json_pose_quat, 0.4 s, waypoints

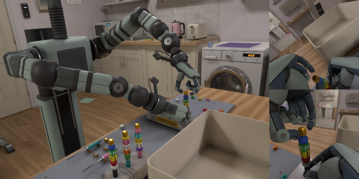R 663 93 67, -6 74 -67, 100 8 0, 2, tips 12 28 104, 13 48 105, 6 37 57, -8 35 50. L 661 102 144, -1 -26 -96, -100 -2 2, 17, tips 14 -19 91, 14 -60 91, 5 -37 62, -8 -34 55. Base. Camera 1002 -510 410, -66 68 -32, 74 67 -8
{"right": {"position": [0.663, 0.093, 0.067], "rotation": [0.299, -0.619, -0.671, -0.278], "gripper": 0.002, "thumb": [0.012, 0.028, 0.104], "index": [0.013, 0.048, 0.105], "middle": [0.006, 0.037, 0.057], "ring": [-0.008, 0.035, 0.050]}, "left": {"position": [0.661, 0.102, 0.144], "rotation": [0.100, 0.708, -0.694, 0.089], "gripper": 0.017, "thumb": [0.014, -0.019, 0.091], "index": [0.014, -0.060, 0.091], "middle": [0.005, -0.037, 0.062], "ring": [-0.008, -0.034, 0.055]}, "base": [0.000, 0.000, 0.000]}

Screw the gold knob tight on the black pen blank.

{"right": {"gripper": 0.000, "thumb": [0.013, 0.033, 0.103], "index": [0.014, 0.044, 0.104], "middle": [0.006, 0.037, 0.056]}, "left": {"position": [0.662, 0.104, 0.143], "rotation": [0.050, 0.925, -0.359, 0.115], "gripper": 0.015, "thumb": [0.014, -0.021, 0.091], "index": [0.014, -0.058, 0.091], "middle": [0.005, -0.036, 0.062]}}
